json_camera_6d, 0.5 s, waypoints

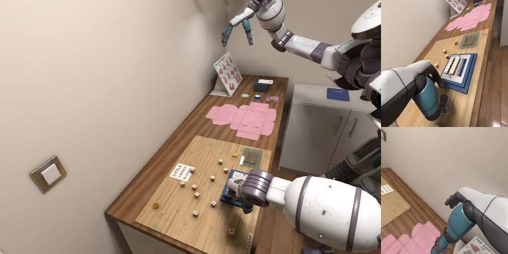R 260 -467 1136, 8 83 56, -98 -3 19, 119, tips 21 -14 152, 30 130 154, 6 130 155. L 192 300 799, 10 84 53, 37 46 -81, 9, tips 24 -37 133, 26 -80 135, 9 -54 92. Base. Camera 1644, -8 -83 -56
{"right": {"position": [0.260, -0.467, 1.136], "rotation": [-0.176, 0.561, -0.808, -0.981, -0.035, 0.190], "gripper": 0.119, "thumb": [0.021, -0.014, 0.152], "index": [0.030, 0.130, 0.154], "middle": [0.006, 0.130, 0.155]}, "left": {"position": [0.192, 0.300, 0.799], "rotation": [0.922, -0.279, 0.269, 0.375, 0.460, -0.805], "gripper": 0.009, "thumb": [0.024, -0.037, 0.133], "index": [0.026, -0.080, 0.135], "middle": [0.009, -0.054, 0.092]}, "base": [0.000, 0.000, 0.000]}

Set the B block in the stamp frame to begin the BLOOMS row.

{"right": {"position": [0.260, -0.467, 1.136], "rotation": [-0.176, 0.562, -0.808, -0.981, -0.035, 0.190], "gripper": 0.119, "thumb": [0.021, -0.014, 0.152], "index": [0.030, 0.130, 0.154], "middle": [0.006, 0.130, 0.155]}, "left": {"position": [0.174, 0.331, 0.759], "rotation": [0.441, -0.531, 0.724, 0.893, 0.176, -0.414], "gripper": 0.010, "thumb": [0.024, -0.037, 0.133], "index": [0.026, -0.079, 0.135], "middle": [0.009, -0.054, 0.093]}, "base": [0.000, 0.000, 0.000]}
